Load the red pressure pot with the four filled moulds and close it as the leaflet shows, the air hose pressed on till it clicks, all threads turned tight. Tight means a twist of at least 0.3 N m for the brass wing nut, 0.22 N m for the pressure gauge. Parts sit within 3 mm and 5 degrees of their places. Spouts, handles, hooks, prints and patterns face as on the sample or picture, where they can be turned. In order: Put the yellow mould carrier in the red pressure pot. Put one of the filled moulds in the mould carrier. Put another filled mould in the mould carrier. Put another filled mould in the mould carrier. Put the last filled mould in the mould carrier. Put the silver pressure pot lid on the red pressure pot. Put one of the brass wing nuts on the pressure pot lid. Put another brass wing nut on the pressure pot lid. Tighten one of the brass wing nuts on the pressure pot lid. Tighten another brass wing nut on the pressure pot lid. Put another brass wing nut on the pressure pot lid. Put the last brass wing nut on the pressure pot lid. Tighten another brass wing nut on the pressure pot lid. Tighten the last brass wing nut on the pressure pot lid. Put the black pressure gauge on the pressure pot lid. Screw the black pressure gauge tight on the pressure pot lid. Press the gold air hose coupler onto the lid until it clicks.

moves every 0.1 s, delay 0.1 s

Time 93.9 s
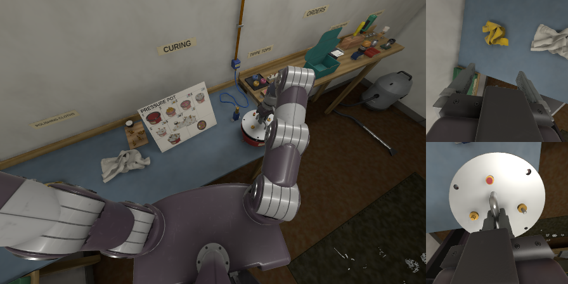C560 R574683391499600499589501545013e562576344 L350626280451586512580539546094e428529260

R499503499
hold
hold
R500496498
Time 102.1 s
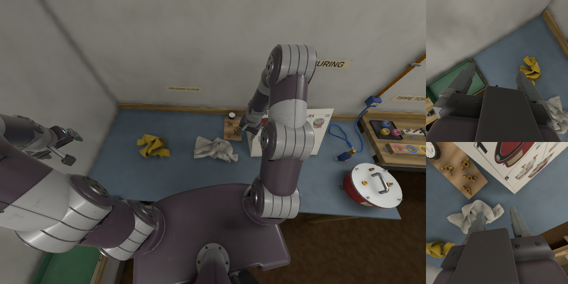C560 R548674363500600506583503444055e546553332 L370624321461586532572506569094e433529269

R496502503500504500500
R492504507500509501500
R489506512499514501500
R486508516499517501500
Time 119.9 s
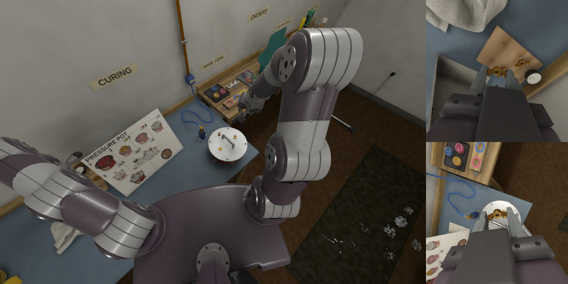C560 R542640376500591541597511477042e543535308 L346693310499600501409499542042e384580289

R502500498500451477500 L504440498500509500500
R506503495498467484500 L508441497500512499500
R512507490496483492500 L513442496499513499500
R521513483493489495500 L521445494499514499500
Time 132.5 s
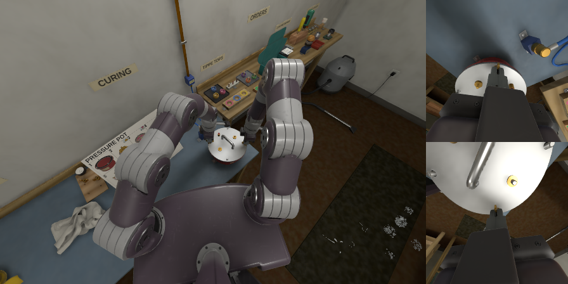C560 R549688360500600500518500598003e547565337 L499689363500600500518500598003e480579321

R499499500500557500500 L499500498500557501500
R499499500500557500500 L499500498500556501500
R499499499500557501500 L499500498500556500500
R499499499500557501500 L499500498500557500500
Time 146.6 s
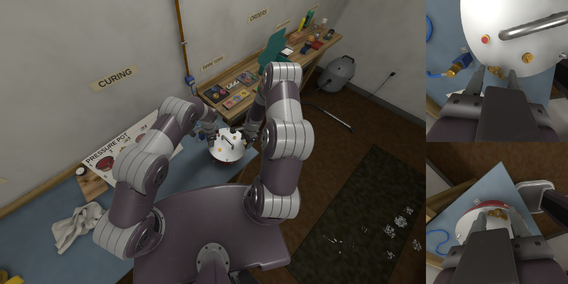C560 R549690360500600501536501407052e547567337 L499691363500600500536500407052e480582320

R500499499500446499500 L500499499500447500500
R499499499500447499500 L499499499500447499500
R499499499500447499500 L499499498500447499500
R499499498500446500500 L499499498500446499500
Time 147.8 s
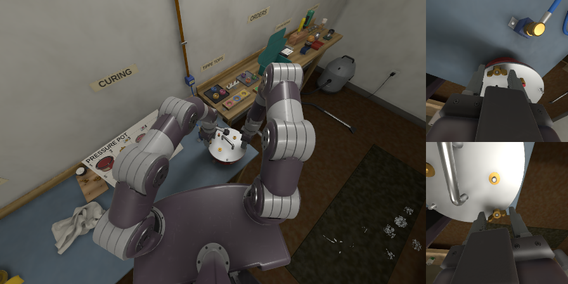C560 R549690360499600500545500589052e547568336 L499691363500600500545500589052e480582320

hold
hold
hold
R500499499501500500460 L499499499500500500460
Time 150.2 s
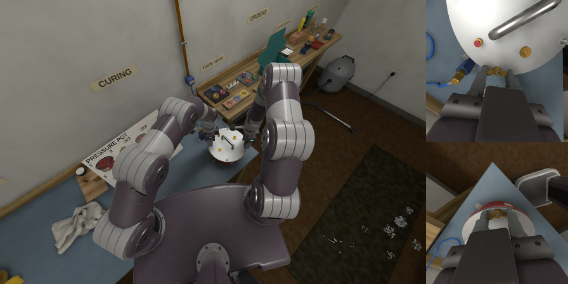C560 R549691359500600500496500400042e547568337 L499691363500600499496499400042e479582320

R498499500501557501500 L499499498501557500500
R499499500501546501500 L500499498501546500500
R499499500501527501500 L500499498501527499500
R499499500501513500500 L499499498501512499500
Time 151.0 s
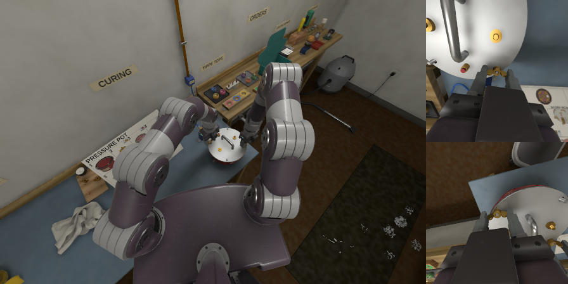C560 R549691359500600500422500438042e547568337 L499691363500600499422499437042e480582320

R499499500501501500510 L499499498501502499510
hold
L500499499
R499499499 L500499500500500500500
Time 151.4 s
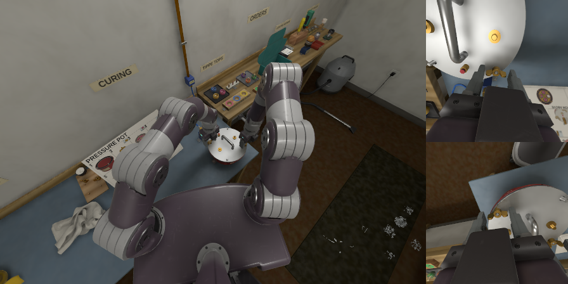C560 R549691360500600500421500438052e547568337 L499692363500600500421500439052e480582320

hold
hold
hold
R499490498 L499491498
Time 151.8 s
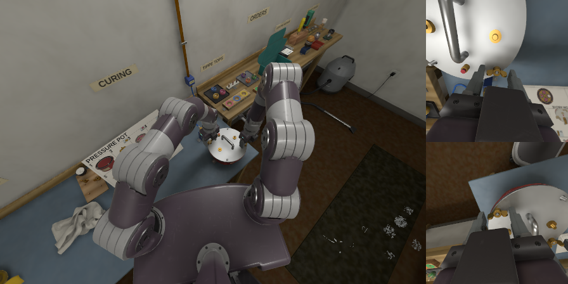C560 R549691360500600500421500439052e547568337 L499692363500600500421500439052e480582320

R499482499 L499481498
R499474499 L497467500502499499500
R499473498 L492458502505497498500
R499478498 L479456507509494496500
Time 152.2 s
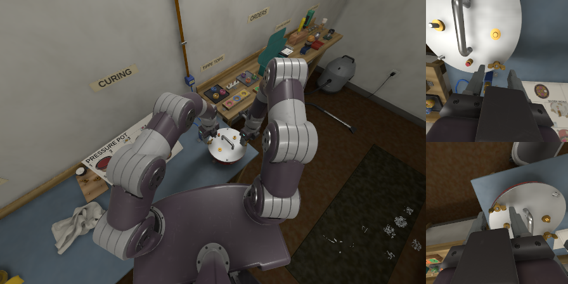C560 R549683360500600501421500439052e547563334 L499682363501600502422502438052e479576318

R499485499500497500500 L466459511511492496500
R499492500500477500500 L457463513512491496500
R499497500500456500500 L454467513513491496500
R500500499500445499500 L452469511514491497500
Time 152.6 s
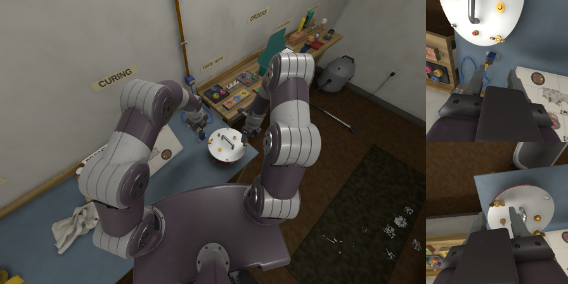C560 R549678360499600501436500423052e547558330 L485666368506598518430517431052e469561312

R500499498500442499500 L450470508514491499500
R500499499500442499500 L449470502512490500500
R500499499500442500500 L449470496511489500500
R499499499500442500500 L449471490508488500500
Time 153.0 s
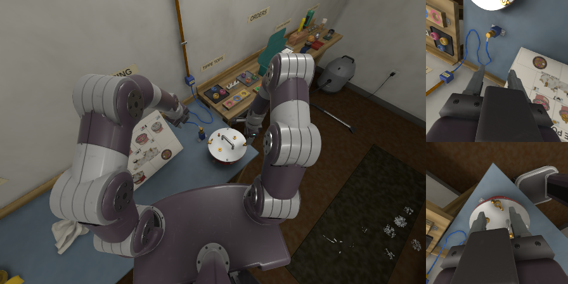C560 R549678360500600500513500401052e547558330 L465654371505593537440533427052e457551303

R499498498500446500500 L449472485505487500500
R495497497501463499500 L450473481503487500500
R489495494501481499500 L451474478503487501500
R479492490501487500500 L451474477504488501500
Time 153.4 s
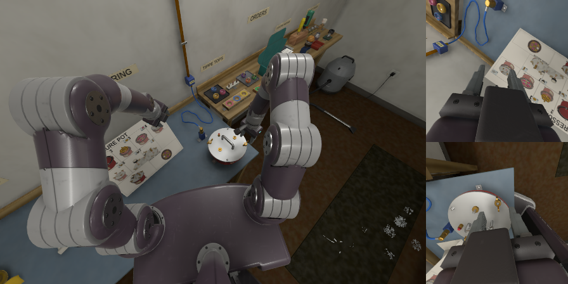C560 R548677359500600501570501429052e547557330 L445642365499589545454539420052e449542291

R471489487501485500500 L451474477504488502500
R465488486501482500500 L453475478503488502500
R463488485501481500503 L455476479502488502500
R462490485501481501500 L462479483501490502500
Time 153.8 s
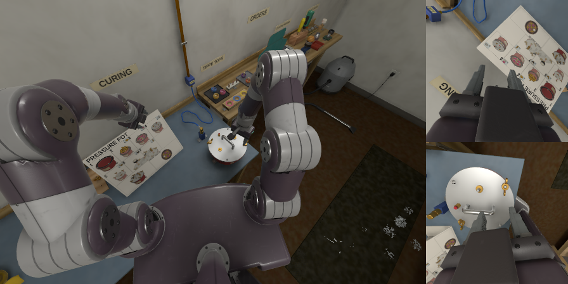C560 R536673355500600502585501447055e540553326 L426632357489587549468543416052e445536279

R462493485501482501500 L470484487500492502500
R462496486501481501500 L479490491499495501500e497494496
R462497486501481501500 L487493494499497501500
R461498485501481501500 L494496497
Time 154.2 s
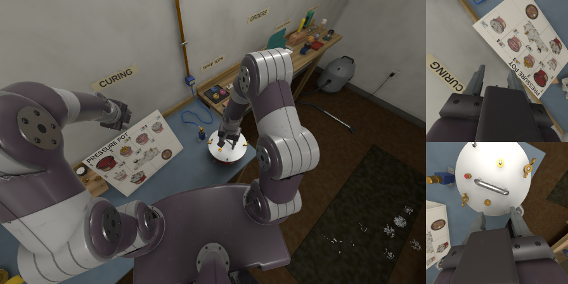C560 R520672349499600504596502472055e530551321 L415627353484586548475543413052e444535274

R461500485501481501500 L498499498500499500500
R461499484501481501500
R461499485501481501500
R463499486501482501500
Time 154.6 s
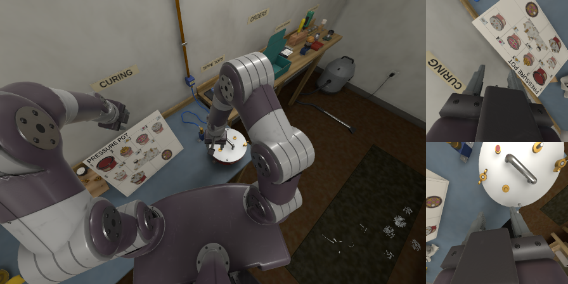C560 R504672343498600505600502499055e520551317 L414627352483586547476543413052e443534273

R466499486501484501500
R472499488501486501500
R478499491500489501500
R485499494500493501500
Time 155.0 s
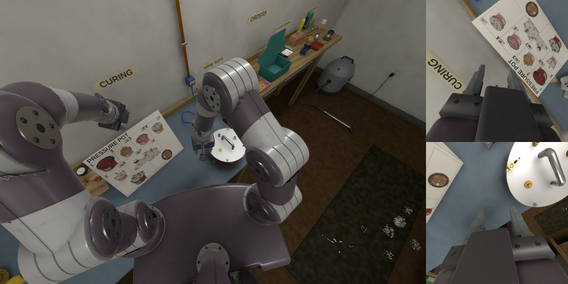C560 R491672339496600506598502522055e512551313 L414627352483586547476543413052e444534274

R491499495500496501500
R497499497500498501500
hold
hold
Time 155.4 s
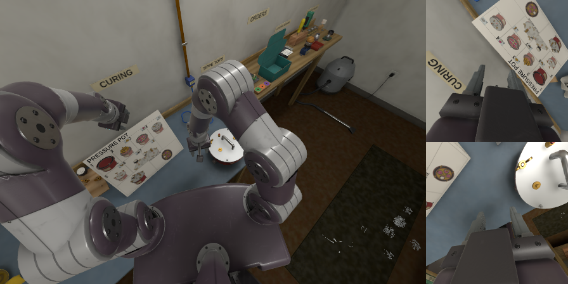C560 R487671337495600506596503527055e509552312 L414627352483586547476543413052e444534274

hold
hold
L502498499
R502499499 L503498499
hold
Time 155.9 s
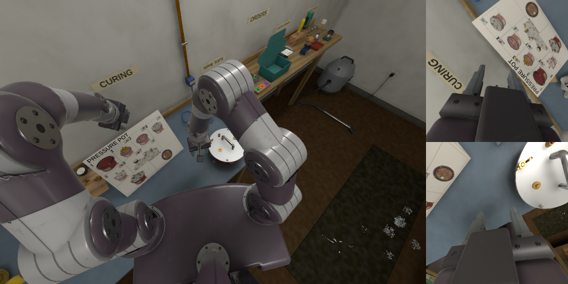C560 R487671337495600505596504527055e510552312 L414627352483586547476543413052e444534274

hold
hold
B501503503
B503511513
B506524527
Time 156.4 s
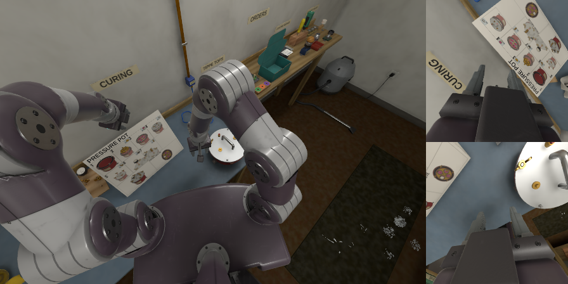C560 R488671337495600505596504527055e509552312 L414626352483586547476543413052e443534273

B508536540
B510547552
R495500499 B512555562
L498500498 B513562569
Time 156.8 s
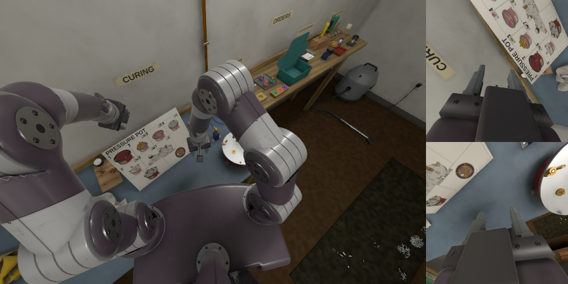C560 R487671337494600505596504527055e508552312 L413626352483586547476543413052e442534273

B513565572
B513565572
B513561569
B512557564
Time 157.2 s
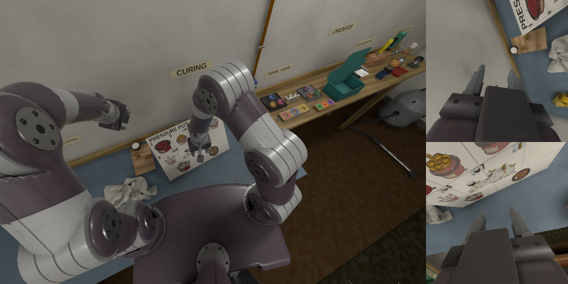C560 R488672337495600505596503527055e510551311 L414627352483587547476543413052e444534272

B510549555
B508539544
B506527531
B504514517
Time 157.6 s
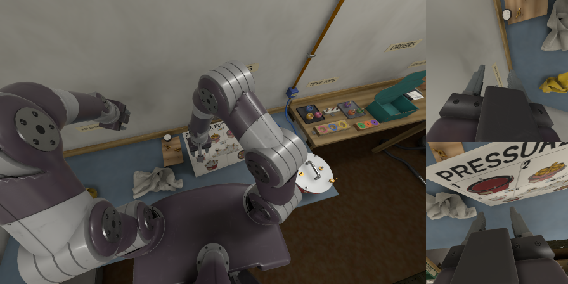C560 R489672337495600505596503527055e512551311 L415627352483587547477543413052e446534273

hold
hold
hold
hold
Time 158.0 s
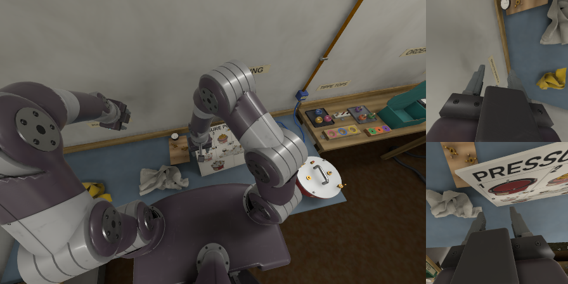C560 R489671337495600505596504527055e510551312 L415627352483586547476543413052e444534273

hold
hold
hold
hold
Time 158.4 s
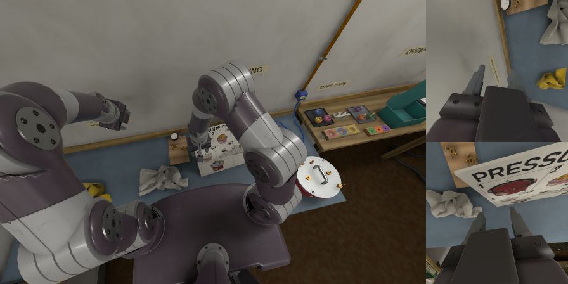C560 R488672338495600505596503527055e510552312 L414627352483587547476543413052e444534274

R502498500e503501496 Le501505497
R499492502
R495484504
R490470511499500499500
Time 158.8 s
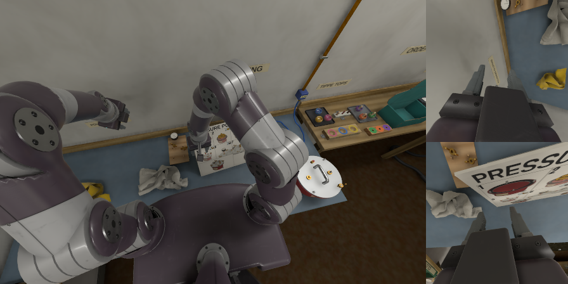C560 R488669338495600505596504527055e511550311 L414625352483587547476543413052e444534273

R486461517
R484457525499500499500
R483459530499500499500
R478469536499500499500
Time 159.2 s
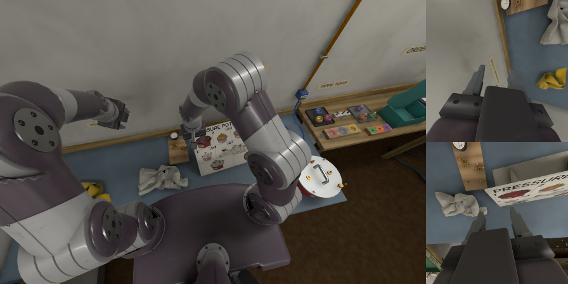C560 R482655345496600504596503527055e513545308 L414625352483586547476543413052e444534273

R472481539499500499500
R467499536499500499500
R466516531499500499500
R471534522499500499500
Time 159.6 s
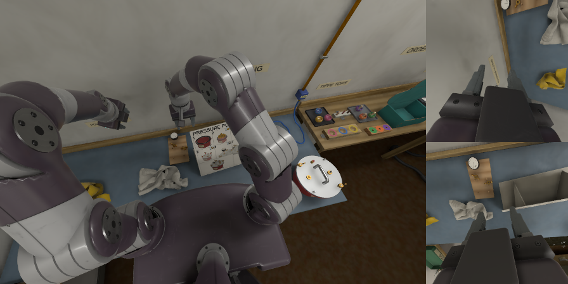C560 R471646360498600502596502527055e508550315 L414625352483586547476543413052e444534273

R479545514
R488553507500500500500
R495555503500500500500
R498556500
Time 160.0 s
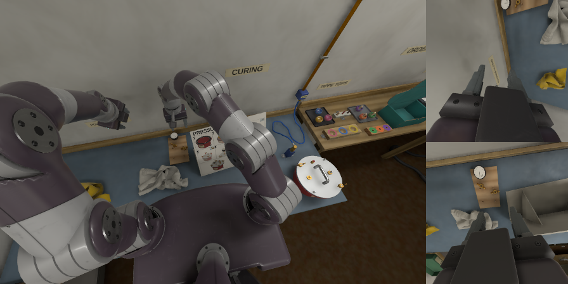C560 R462663368500600500596500527055e499567324 L414625352483586547476543413052e444534272

R500556499
R501554499
R501550499
R501542498
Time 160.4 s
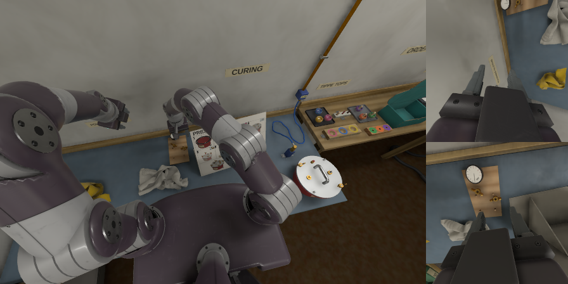C560 R461686368500600500596500527055e495583329 L414625352483586547476543413052e444534272

R501533498
R501522499
R501513499
R501506499
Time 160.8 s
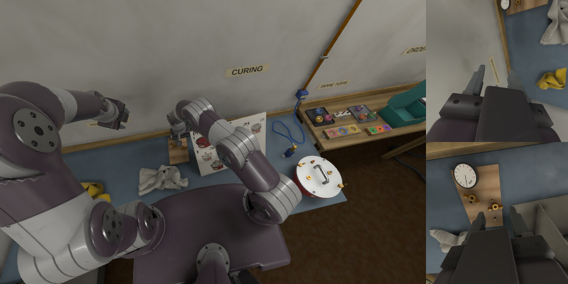C560 R461700368500600500596500527055e493594331 L414625352483586547476543413052e444534272

hold
R501499499500500500500
hold
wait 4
R500506496500499500500
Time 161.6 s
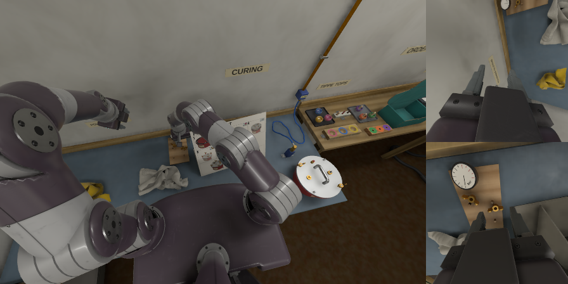C560 R461702368500600500596500527055e493595331 L414625352483586547476543413052e444534272

R498513492500497500500
R499520493
R500522497
R501519498
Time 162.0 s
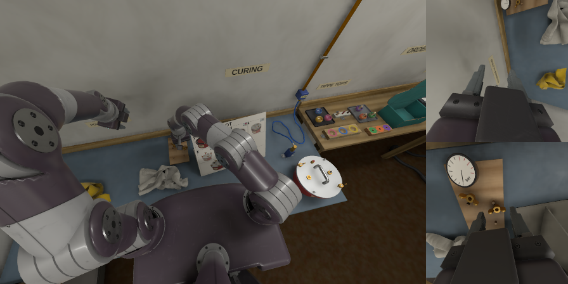C560 R460708366500600500595500530055e492599330 L414625352483586547476543413052e444534272

R501512499
R501505500
hold
R501499499
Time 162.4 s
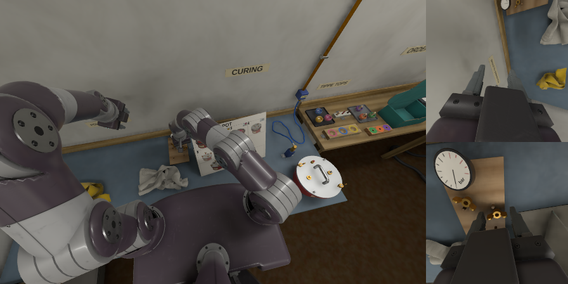C560 R460713366500600500595500530055e492605331 L414625352483586547476543413052e444534272

R501499499500500500460
R501499499500500500460
R501499499500500500460
R501499499500500500490
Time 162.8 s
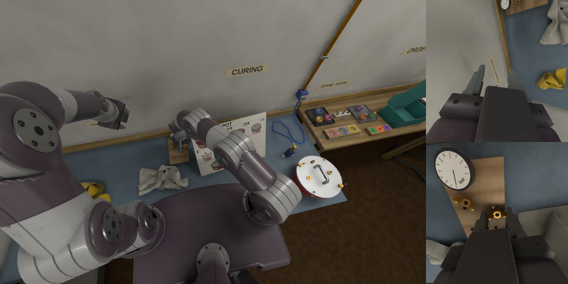C560 R460713366500600500595500530042e492605331 L414625352483586547476543413052e444534272

R501499499500500500490
R501499499500500500490
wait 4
R501491500 L503503501501498499500
R501480500 L506508503501495497500
R501464500 L510516505502491493500
R501451499 L514522508502487490500
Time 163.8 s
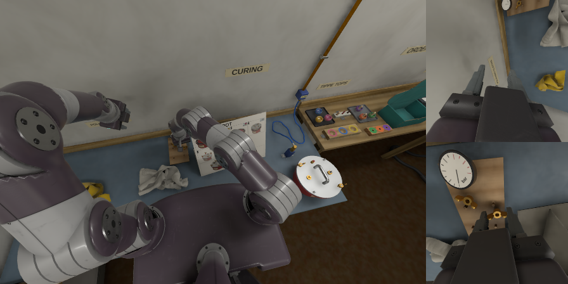C560 R460709366500600500595500530042e492602330 L415627353483587547480544412052e444534274

R501443499 L517527509500485489500
R503443500500500500500 L518530510498485488500
R508447505501499502500 L518531510497485488500
R515452510504499503500 L518530510497485489503
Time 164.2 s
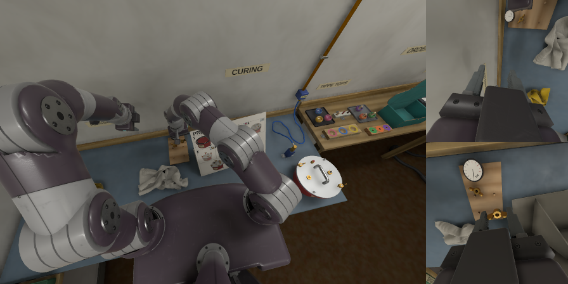C560 R460688366500600501595500530042e494583328 L421638357487589544505545411052e443538283

R527461518506499504500 L518529510497485489500
R539468525508498505500 L519529510497484490500
R546476527509498505500 L518529510497484491500
R550481526509498503500 L517529509497483491500
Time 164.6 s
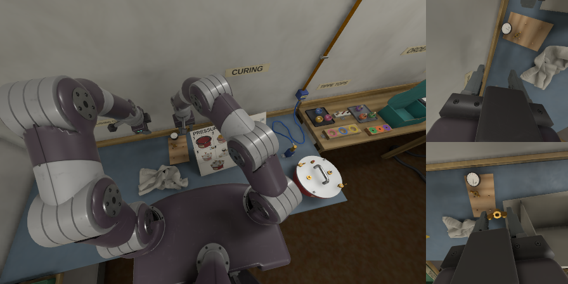C560 R471672373493599509595504532042e504568327 L428651361492593537532537413055e442545295

R551487520510499502500 L516530508497483491500
R550491513510499501500 L516530508496483492500
R543495506508499500500 L516530508495483493500
R536497503506499500500 L516532508494484493500
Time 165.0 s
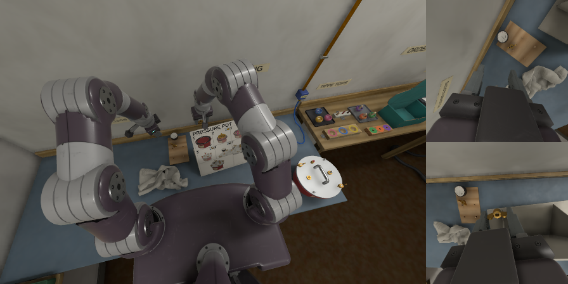C560 R491666381488597522594503534042e517559326 L434664365495595530556527422055e443554305

R525499501505500500500 L515534507493484493500
R515499500503500499500 L515534507491484494500
R507499500 L514535506491484496500
R502499500 L513536505491484497500
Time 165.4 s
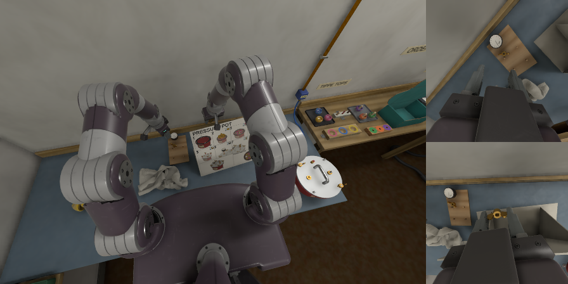C560 R501666382488595529594501535042e523556326 L440678368498598518575513435055e445566316

L511535504492485497500
L509532502492486498500
L505528501494489499500
L502525499496493499500
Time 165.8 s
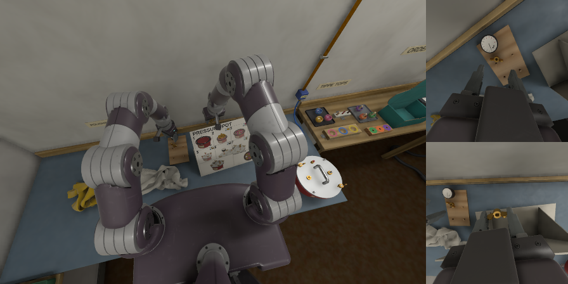C560 R502666382489595529594500535042e523556325 L445693370499600504588503452055e447580325

L501518499498496499500
L500511499
L500504499
hold
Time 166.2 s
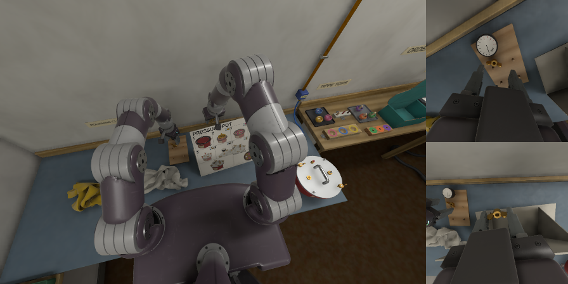C560 R502666382489595529594500535042e523556325 L446702370500600499591500459055e447589328

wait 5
L500499499
hold
hold
R499499499
hold
